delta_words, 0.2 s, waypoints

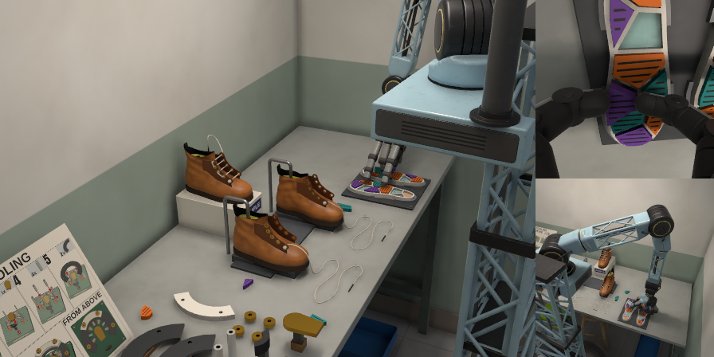R 371 906 1836, -3 100 -4, -56 -5 -83, 23, tips 0 -26 158, 30 112 167, 0 20 160, -30 112 167. Camera 945, -1 45 89, 100 3 0

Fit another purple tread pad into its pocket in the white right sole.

R down 4 tipnear 1 close 15t500502499i500500500m500496498r500500501
